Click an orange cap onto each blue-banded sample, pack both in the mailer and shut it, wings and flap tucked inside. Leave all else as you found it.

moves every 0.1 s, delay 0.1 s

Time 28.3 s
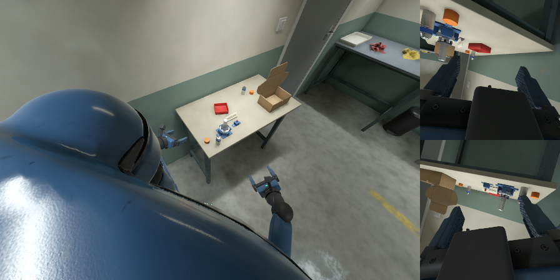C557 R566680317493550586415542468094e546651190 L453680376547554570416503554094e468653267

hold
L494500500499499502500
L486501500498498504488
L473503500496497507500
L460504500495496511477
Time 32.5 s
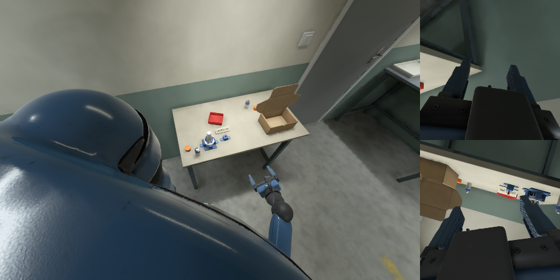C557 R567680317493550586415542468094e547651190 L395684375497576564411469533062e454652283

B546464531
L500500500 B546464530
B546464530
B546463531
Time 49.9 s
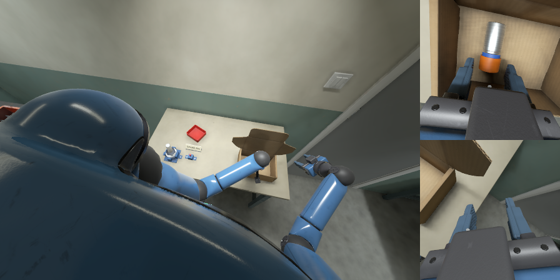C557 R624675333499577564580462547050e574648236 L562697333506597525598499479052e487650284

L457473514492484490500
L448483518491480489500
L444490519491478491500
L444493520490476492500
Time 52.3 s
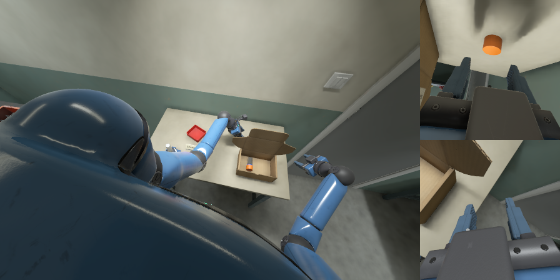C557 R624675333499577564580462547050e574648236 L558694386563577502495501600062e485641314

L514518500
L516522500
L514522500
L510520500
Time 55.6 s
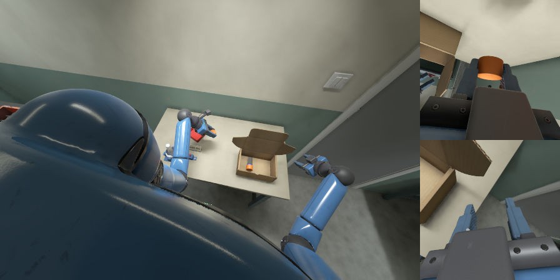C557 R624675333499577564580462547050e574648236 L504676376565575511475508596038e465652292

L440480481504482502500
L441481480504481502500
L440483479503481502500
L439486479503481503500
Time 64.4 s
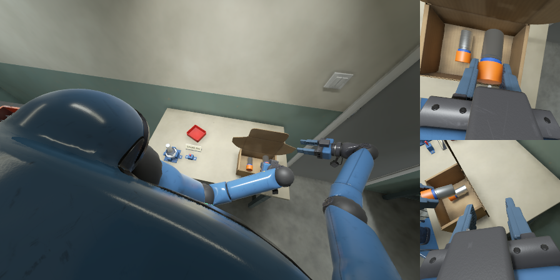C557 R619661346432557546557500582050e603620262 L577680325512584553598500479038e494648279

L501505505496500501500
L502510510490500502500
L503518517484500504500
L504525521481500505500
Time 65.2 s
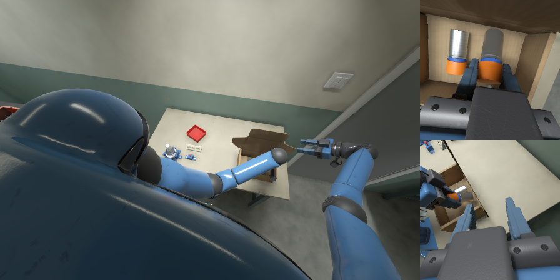C557 R619661346432557546557500582050e603620262 L579697334505597525598500479038e502644288

L498517494
L498514493
L498516492
L498518494
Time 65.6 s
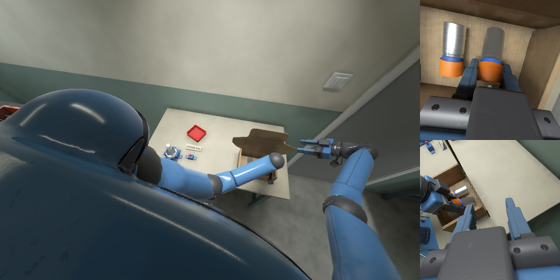C557 R620660346433557546557500582050e604620263 L579704333506596526598500479038e502644288

L498518497
L499517499498500501514
L499512500
hold
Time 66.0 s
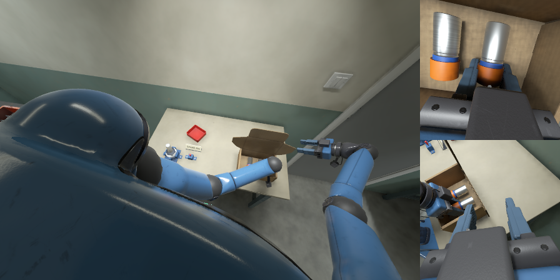C557 R619661346432557546557500582050e603620262 L579710331506596526598500479038e501645287

hold
hold
hold
L499490500
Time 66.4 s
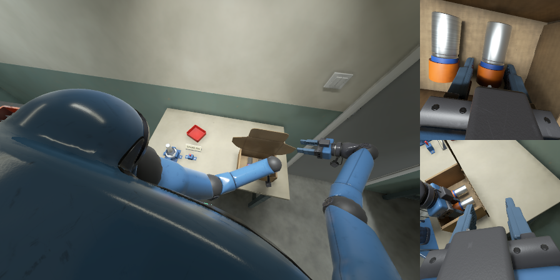C557 R619661346432557546557500582050e603620262 L578711331506597525598500479052e501644287

L499478500
L500464500
L498453500501502500500
L488447504504508497500
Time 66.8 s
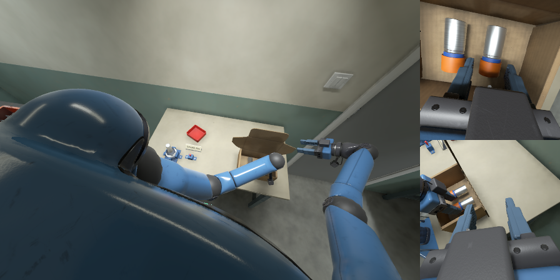C557 R619661346432557546557500582050e603620262 L578699331506597525598500478052e501645287

L476448509508514493500
L463454514513519491500
L453461518516522491500
L449464520518522493500
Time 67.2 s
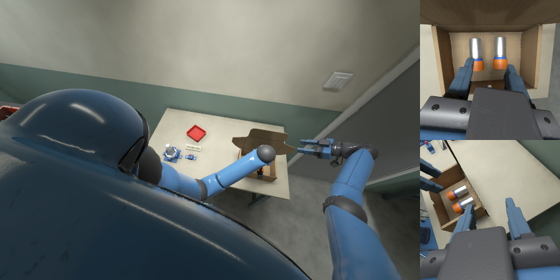C557 R619661346432557546557500582050e603620262 L566678336523591535589494456052e487650283

L449465522518521494500
L451467525518520494500
L453469527516520494500
L460477530513522493500
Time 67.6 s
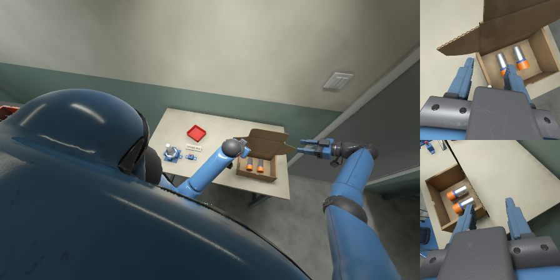C557 R619660346432557546557500582050e603620262 L544663346545577546570501429052e465654273

L468486534510523492500
L478495534506525492500
L490504531502528491500
L497508525500525491500
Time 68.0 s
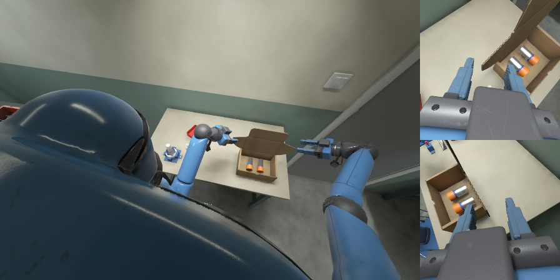C557 R619660346433557546557500582050e603620263 L532658360569564533540504408052e464654271

L500507517500518493500
L501504508500511496500
L500501501500504498500
L500499499
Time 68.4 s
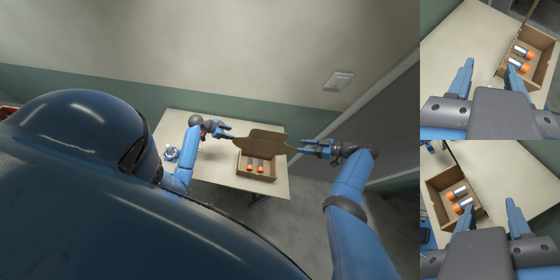C557 R619661346432557546557500582050e603620262 L531661366581557514517501401052e467653283

L500499499
hold
R496503501 L504503499499500501500
R489508503499499498500 L511508497499501503500
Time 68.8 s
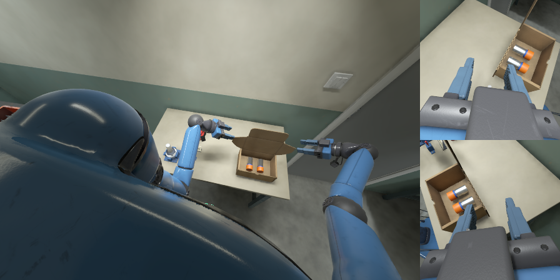C557 R619661346433557546557500582050e603620262 L532661366581557514517501401052e467653284

R482514504497498496500 L518513495499502504500
R476518505496498495500 L524517493499502506500
R476519502495503493484 L523518491498497508483
R481516496493511491500 L516515488497489511500
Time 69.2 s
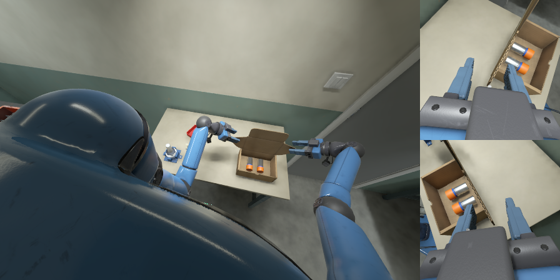C557 R611667348436564542555500583050e598624263 L540667363576564512515500401052e469653285

R486510490490518489469 L508511485496483514468
R490505486488522488500 L502506484495478515500
R492502486488525489467 L500502484494475515472
R492502489488526491500 L503502484493474514500
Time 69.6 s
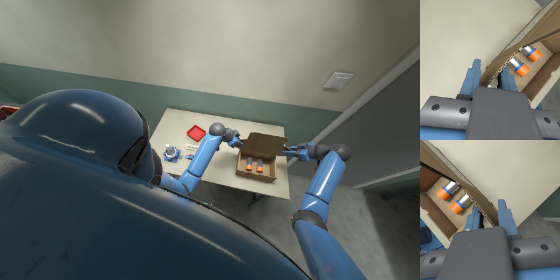C557 R605672344461580546577501564021e584638254 L544672357555579525542499409023e469653281

R492502492489527494485 L506502486492473511500
R492502494490529496500 L507502489493472508500
R490503495493529498500 L508502492494471506500
R489503496496528499500 L509501493496471503500
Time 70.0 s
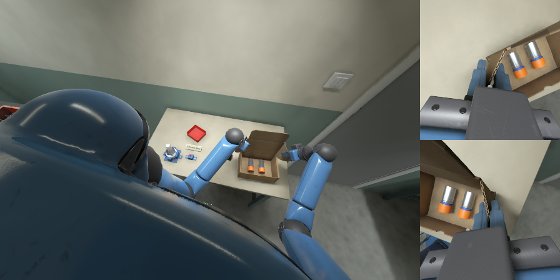C557 R602672340488589544597500526007e574644247 L546672351530589534576500435017e474653282

R489503496498527500500 L509500493500472501500
R489504496501525500500 L508501494502474499500
R489506495505521500500 L507503494506477497500
R490509493511516499500 L505505491511482495500
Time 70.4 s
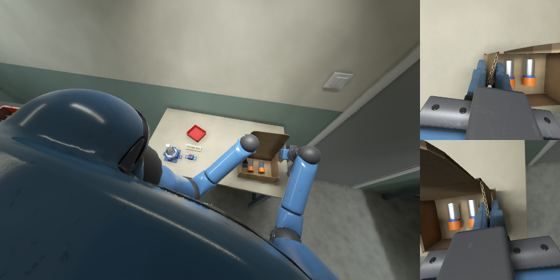C557 R598672338508588547599500485007e566648242 L550673349513589544596500471017e480652283

R492512490516509498500 L502508489517488495500
R493515488520502496500 L498512487521495495500
R494517488522498494500 L496514487524501495500
R495519488523496493500 L495514489525503495500
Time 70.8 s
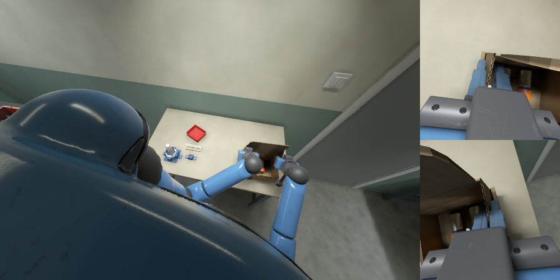C557 R595676334518570569596502473007e558653224 L550677344511572568599499485016e473653277

R497519490523496493500 L496515491524503495500
R497518492521497493500 L497516492523503496500
R499516494518498493500 L498514493520502497500
R500514496514499494500 L498511496516502497500
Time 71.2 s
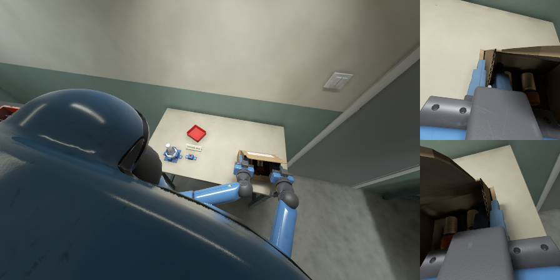C557 R594683329519541589598502478007e551653205 L548684339519543589598499480017e460654272

R501511496510500496500 L497507496510501498507
R502507497 L495502490501500500500
L494497483493500500500
L493495474486500497500
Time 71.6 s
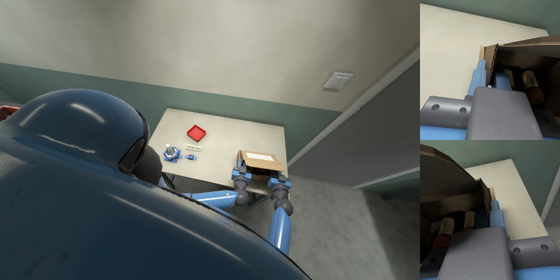C557 R594686328520528594598501479007e549653202 L547686335521534592598499478016e457653272

L490494471479499492513
L483495480472497483500
L479494491468495475509
L480491497467495471500
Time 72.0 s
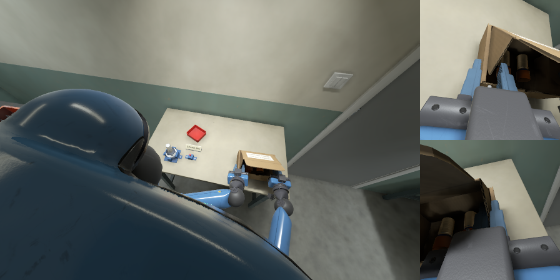C557 R594686328520528594598501479007e549653202 L541683326528559576595474485035e447652271

L484488499469497471500
L490487500476499475500
L496488499482500480506
L498490499484501483500
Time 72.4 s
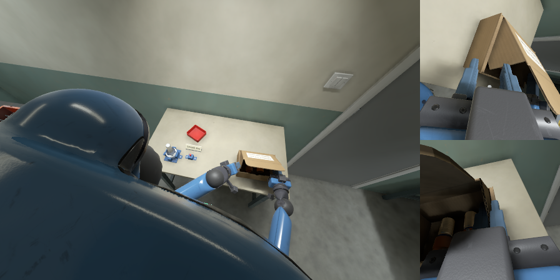C557 R594686328520528594598501479007e549653202 L535678325552569550577436508044e436648258

L498490500484502483500
L499490500484503483500
L501490500484503483500
L503490500484504482500
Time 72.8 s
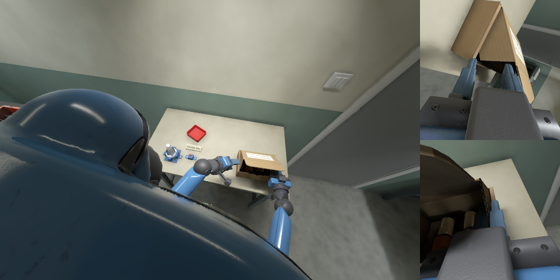C557 R594686328520528594598500479007e549653202 L534674325571563532559422523044e440646246

L503489500483505481500
L506487501480508478500
L509484502478511473500
L509482502477513471500
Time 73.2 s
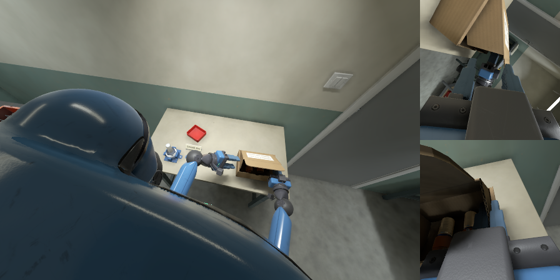C557 R594686328520528594598500479007e549653202 L536669326590543509535416542044e452648245

L507481502476515472500
L504484502480514478500
L503489502486510485500
L507494499492506492500
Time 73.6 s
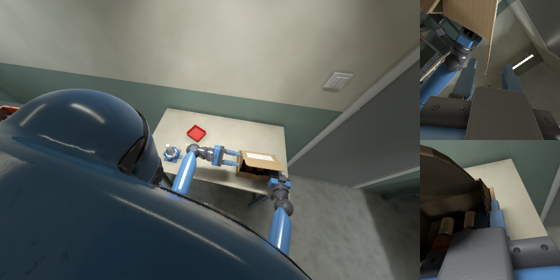C557 R594686328520528594598500479007e549653202 L538662326598505482515424563044e461652258

L513498496
L519499495
L522500495500500500460
L520500496500500500460
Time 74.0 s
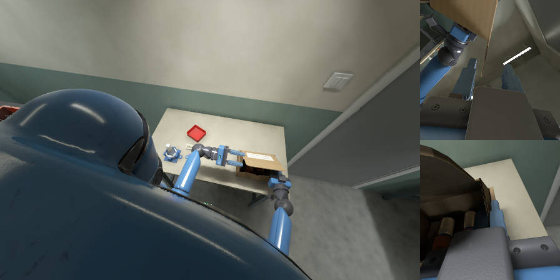C557 R594686328520528594598500479007e549653202 L545661325598499478514426566044e461653263

L515500497500500500460
L509500498
L504500499500499500464
hold
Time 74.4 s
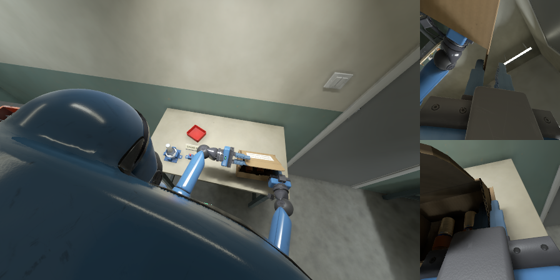C557 R594686328520528594598500479007e549653202 L550661324598499478514426566015e461653264

hold
hold
hold
hold
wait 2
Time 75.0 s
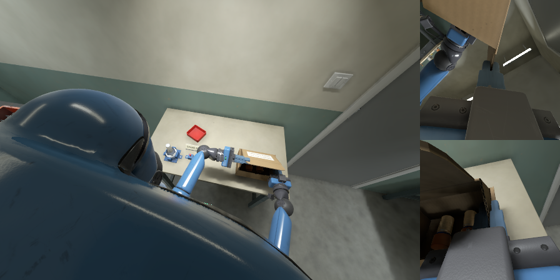C557 R594686328520528594598500479007e549653202 L550661324598500479514426566002e460653264

L500498501501500500500
hold
hold
R500503500500500500517
hold
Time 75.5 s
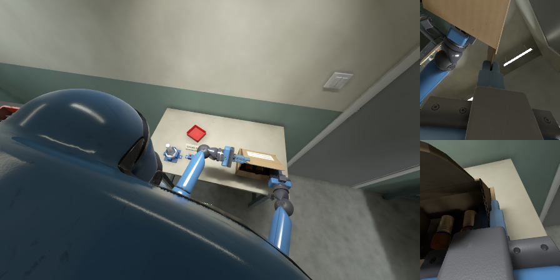C557 R594686328520528594598500479007e549653202 L550661324598500478515426566002e460653264

hold
hold
hold
R499499495497500500500
